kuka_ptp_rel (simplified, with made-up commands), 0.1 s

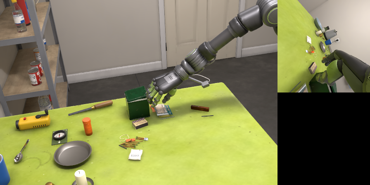R joints 151 18 -54 101 115 -19 -141, 417 -581 105, 5 -43 -90, 92 -34 21, 43, tips 16 21 114, 25 79 114, 6 80 114, -11 80 111, -28 81 98. Torso joints 672. Camera 1298 19 764, -68 -54 -50, -58 81 -9

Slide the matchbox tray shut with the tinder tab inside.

PTP_REL {A1 -0.62, A2 -0.91, A3 -0.69, A4 0.13, A5 -1.03, A6 -0.88, A7 1.97}
GRIP(53.6)
